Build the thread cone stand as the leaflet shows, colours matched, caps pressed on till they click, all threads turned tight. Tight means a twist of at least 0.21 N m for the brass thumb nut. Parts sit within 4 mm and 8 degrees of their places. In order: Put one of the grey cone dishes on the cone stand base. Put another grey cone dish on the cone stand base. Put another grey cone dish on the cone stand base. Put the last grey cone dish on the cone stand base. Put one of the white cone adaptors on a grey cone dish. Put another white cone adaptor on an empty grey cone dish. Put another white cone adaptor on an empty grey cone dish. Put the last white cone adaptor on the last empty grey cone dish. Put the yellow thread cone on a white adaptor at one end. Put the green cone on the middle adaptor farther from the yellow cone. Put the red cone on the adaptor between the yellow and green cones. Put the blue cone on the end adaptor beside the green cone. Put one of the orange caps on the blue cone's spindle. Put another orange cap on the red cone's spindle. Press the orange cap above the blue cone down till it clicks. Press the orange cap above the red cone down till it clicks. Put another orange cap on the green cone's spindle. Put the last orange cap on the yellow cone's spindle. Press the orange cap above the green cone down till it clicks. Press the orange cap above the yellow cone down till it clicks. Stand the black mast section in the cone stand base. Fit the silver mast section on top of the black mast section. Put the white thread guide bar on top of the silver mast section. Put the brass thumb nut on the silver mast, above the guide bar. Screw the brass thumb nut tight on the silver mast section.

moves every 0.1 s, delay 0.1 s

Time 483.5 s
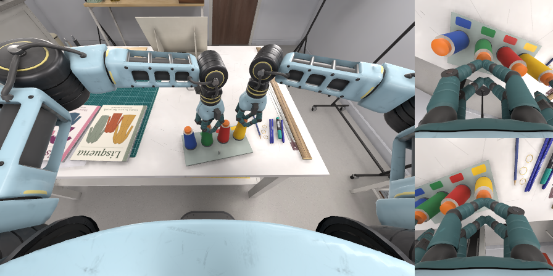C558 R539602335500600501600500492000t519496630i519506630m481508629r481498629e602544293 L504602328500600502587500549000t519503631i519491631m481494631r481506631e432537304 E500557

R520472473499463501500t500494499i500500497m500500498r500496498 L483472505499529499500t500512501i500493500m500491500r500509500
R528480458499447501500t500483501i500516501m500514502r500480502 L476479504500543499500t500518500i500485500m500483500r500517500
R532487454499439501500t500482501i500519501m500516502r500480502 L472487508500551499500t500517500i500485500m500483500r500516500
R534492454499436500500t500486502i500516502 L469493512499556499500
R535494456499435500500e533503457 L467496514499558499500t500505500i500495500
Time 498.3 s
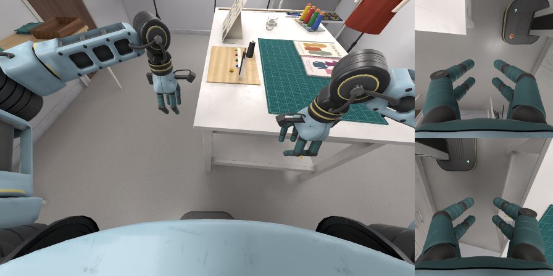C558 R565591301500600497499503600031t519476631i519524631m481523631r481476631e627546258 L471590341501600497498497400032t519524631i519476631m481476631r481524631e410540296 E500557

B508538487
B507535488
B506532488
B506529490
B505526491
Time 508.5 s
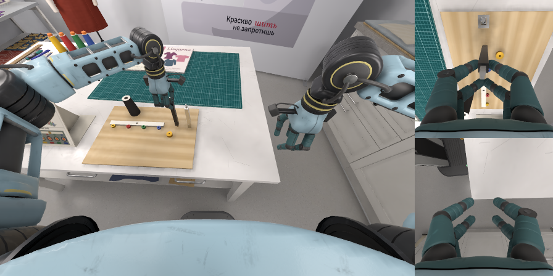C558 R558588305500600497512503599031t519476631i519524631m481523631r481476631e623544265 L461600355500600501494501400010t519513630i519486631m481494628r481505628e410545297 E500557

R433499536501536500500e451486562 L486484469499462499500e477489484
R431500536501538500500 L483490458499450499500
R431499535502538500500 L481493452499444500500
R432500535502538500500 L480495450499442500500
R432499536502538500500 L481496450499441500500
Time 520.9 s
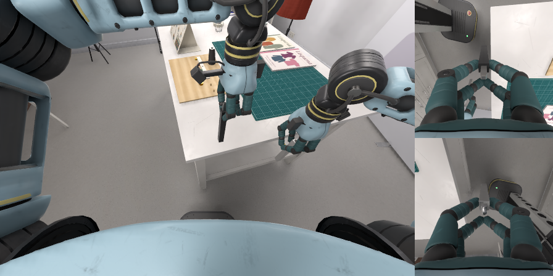C558 R563591302499600500520500402010t519487631i519514631m481506628r481494628e625543259 L517567312501600497480503598010t519513631i519487630m481494628r481505628e441517297 E500557

B498493508
hold
B499498501
B500496502
B499493503
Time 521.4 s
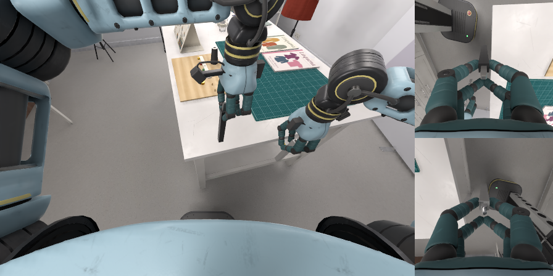C558 R563591302500600500520500402010t519487631i519514631m481506628r481494628e626543259 L517567312501600497480503598010t519513631i519487630m481494628r481505628e442517297 E500557

B499490504
B498487505
B498485507
B498483508
B498480509
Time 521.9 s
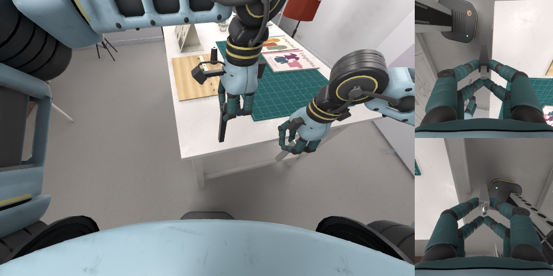C558 R564591302499600500520500402010t519487631i519514631m481506628r481494628e626543258 L518567312501600497480503598010t519513631i519487630m481494628r481505628e442517297 E500557

B497477510
B497474512
B496472513
B496469513
B496467514
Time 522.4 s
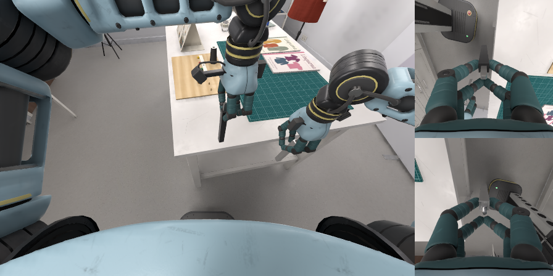C558 R564591302500600500520500402010t519487631i519514631m481506628r481494628e626543258 L518567312501600497480503598010t519513631i519487630m481494628r481505628e442517297 E500557

B496465516
B496462517
B495460518
B495458519
B495456520
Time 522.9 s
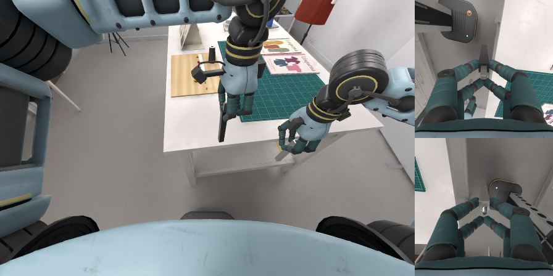C558 R564591302500600500520500402010t519487631i519514631m481506628r481494628e626543258 L518567312501600497480503598010t519513631i519487630m481494628r481505628e443517297 E500557

B495453520
B495451521
B494450522
B494448524
B494446524
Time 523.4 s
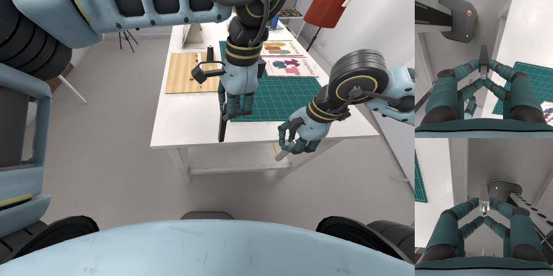C558 R564591302500600500520500402010t519487631i519514631m481506628r481494628e628543259 L517567312501600497480503598010t519513631i519487630m481494628r481505628e444517296 E500557

B494444525
B494443525
B494441526
B493440527
B493439528
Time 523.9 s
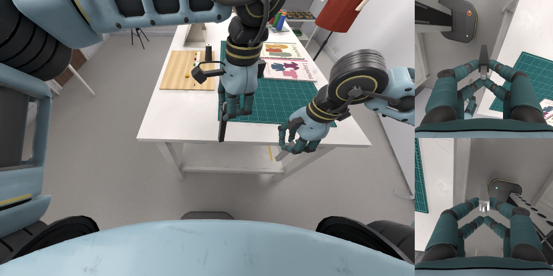C558 R564591302500600500520500402010t519487631i519514631m481506628r481494628e626543258 L518567312501600497480503598010t519513631i519487630m481494628r481505628e442517297 E500557

B493437528
B493436528
B493435528
B494435529
B493434530
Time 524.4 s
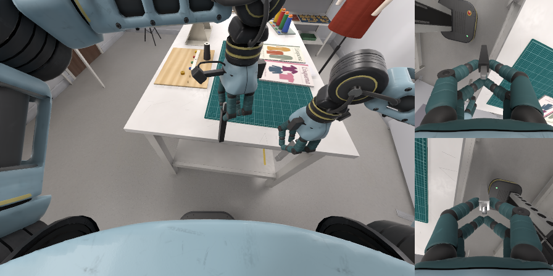C558 R564591302500600500520500402010t519487631i519514631m481506628r481494628e626543258 L518567312501600497480503598010t519513631i519487630m481494628r481505628e442517297 E500557

B493433530
B493432530
B493432530
B493431530
B493431530
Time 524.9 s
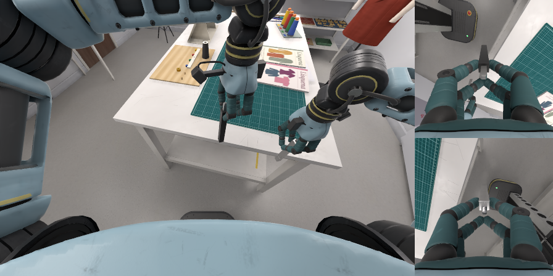C558 R564591302500600500520500402010t519487631i519514631m481506628r481494628e626543258 L517567312501600497480503598010t519513631i519487630m481494628r481505628e442517297 E500557

B493431531
B492431531
B492431531
B493432530
B493432530
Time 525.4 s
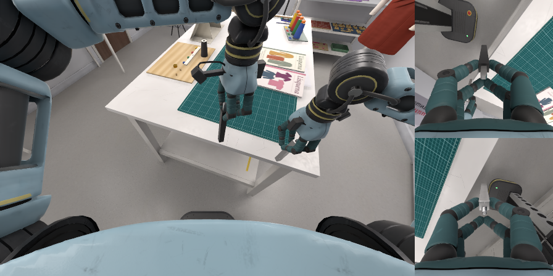C558 R563591302500600500520500402010t519487631i519514631m481506628r481494628e626543258 L517567312501600497480503598010t519513631i519487630m481494628r481505628e442517297 E500557

B493432530
B493433530
B493433530
B493434529
B493435529
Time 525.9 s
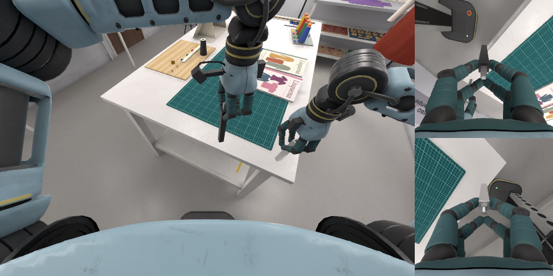C558 R563591302500600500520500402010t519487631i519514631m481506628r481494628e629543259 L517567312501600497480503598010t519513631i519487630m481494628r481505628e445517296 E500557

B493436528
B493437528
B494438528
B494439527
B494441526
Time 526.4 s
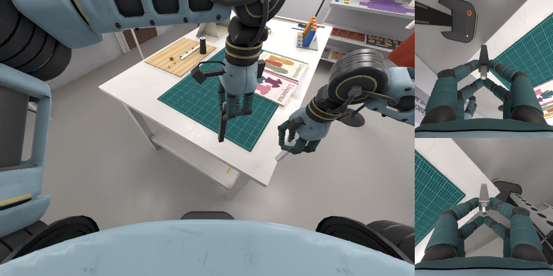C558 R563591302500600500520500402010t519487631i519514631m481506628r481494628e625543259 L517567312501600497480503598010t519513631i519487630m481494628r481505628e442517297 E500557

B493443526
B494444525
B494445524
B494447523
B494449523
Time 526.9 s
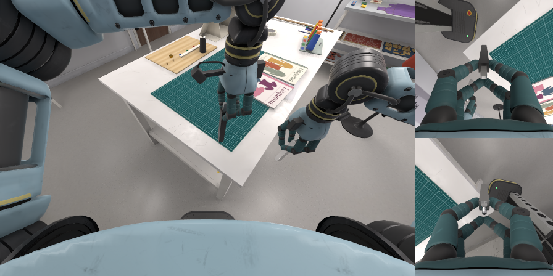C558 R563591302500600500520500402010t519487631i519514631m481506628r481494628e626543259 L517567312501600498480503598010t519513631i519487630m481494628r481505628e442517297 E500557

B495451522
B495453521
B495455520
B495457519
B495459518
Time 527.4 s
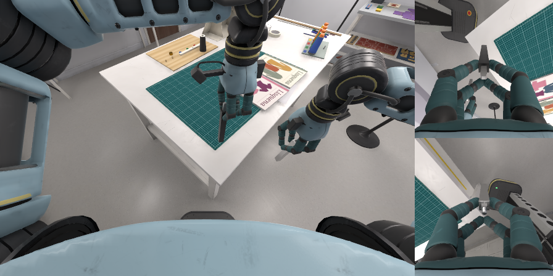C558 R563591302500600500520500402010t519487631i519514631m481506628r481494628e625543258 L517567312501600497480503598010t519513631i519487630m481494628r481505628e442517297 E500557

B495461517
B496464516
B496466515
B496469514
B496471513
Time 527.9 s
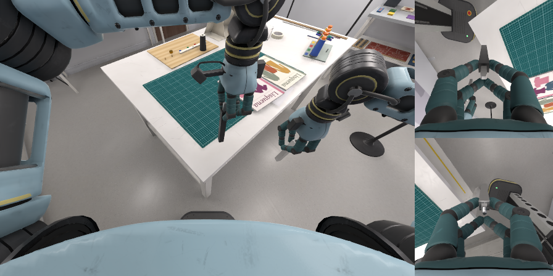C558 R563591302499600500520500402010t519487631i519514631m481506628r481494628e625543259 L517567312501600497480503598010t519513631i519487630m481494628r481505628e442517297 E500557

B497474512
B497476511
B498479510
B498481508
B498484507
